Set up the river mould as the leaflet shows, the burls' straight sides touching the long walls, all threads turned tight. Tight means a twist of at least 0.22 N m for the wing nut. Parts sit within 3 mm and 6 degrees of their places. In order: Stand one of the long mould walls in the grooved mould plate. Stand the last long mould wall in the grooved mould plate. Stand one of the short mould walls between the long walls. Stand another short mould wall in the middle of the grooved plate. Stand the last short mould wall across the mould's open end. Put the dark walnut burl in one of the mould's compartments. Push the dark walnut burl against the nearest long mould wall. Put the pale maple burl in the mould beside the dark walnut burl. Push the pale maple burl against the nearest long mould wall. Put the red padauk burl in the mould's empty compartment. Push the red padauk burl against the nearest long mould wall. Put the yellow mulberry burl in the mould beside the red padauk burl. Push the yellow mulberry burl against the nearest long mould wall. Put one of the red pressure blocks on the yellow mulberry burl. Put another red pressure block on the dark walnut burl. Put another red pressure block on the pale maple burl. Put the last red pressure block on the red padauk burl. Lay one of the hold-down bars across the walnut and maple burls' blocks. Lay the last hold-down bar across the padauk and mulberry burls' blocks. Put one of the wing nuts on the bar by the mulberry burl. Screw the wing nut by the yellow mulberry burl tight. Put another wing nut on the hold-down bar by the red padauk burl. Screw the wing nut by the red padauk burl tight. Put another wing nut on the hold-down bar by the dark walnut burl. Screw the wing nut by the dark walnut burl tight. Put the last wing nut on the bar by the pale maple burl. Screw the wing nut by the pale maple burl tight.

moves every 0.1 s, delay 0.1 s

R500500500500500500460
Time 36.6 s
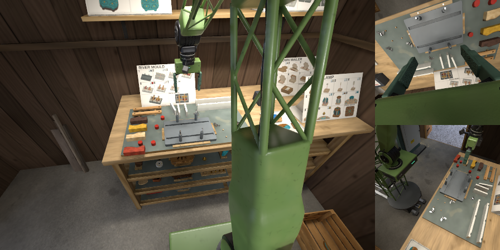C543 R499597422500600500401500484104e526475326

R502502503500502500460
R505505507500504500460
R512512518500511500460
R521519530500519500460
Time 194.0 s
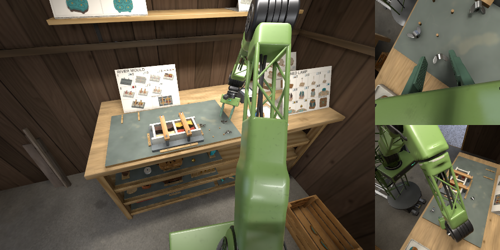C543 R559659439477587456411500546050e562519391

R499519501
R499522501
R499518500
R500510500
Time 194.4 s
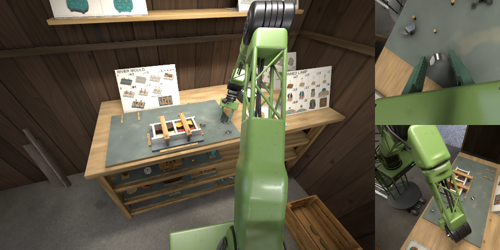C543 R559667440477586455411500546050e562523394

R500503500
R500502500
R500502500
hold
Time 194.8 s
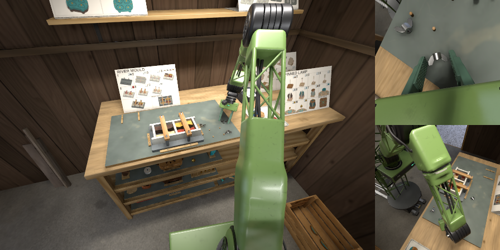C543 R559669440477587456411500546049e562524396

hold
R500501500500500500490
hold
R500501500500500500490
hold
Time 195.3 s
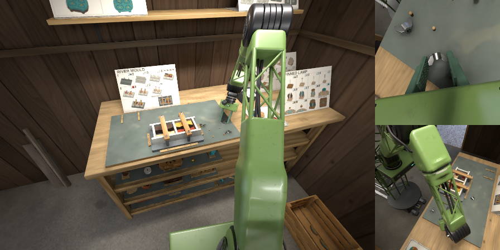C543 R559669440477587456411500546040e562524396

hold
R500496500
R499491500
R494478499498503496500
R486464498494506491500
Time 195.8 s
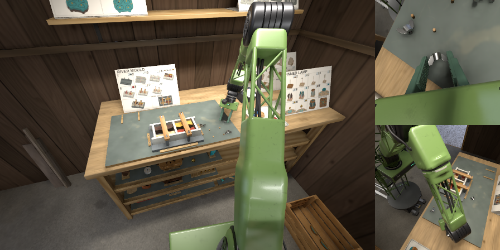C543 R558666440477586455412501547040e562523395

R476456496491509484500
R467457496489512478500
R463459495489514473500
R463462496491514470500
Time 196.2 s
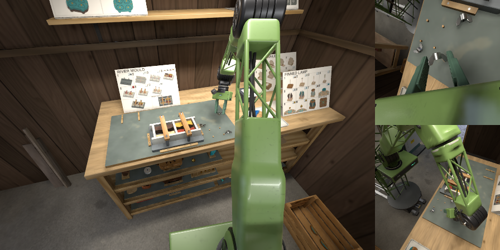C543 R547648438492584447424530558040e551516389

R463466496494514469500
R462477497497514468500
R462489497500514466500
R462496498503513465500
